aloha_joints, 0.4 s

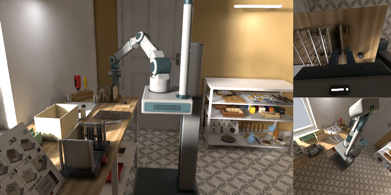R joints 69 61 33 75 -37 54 -117, 454 -483 140, -1 0 -100, -100 2 1, 20. Torso joints 598. Base. Camera 75 1491 623, 5 -96 -29, -100 -6 1
[1.212, 1.068, 0.581, 1.314, -0.640, 0.951, -2.046, 0.18, 0.598, 0.000, 0.000, 0.000]

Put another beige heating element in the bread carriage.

[1.209, 1.075, 0.577, 1.312, -0.643, 0.943, -2.044, 0.00, 0.598, 0.000, 0.000, 0.000]
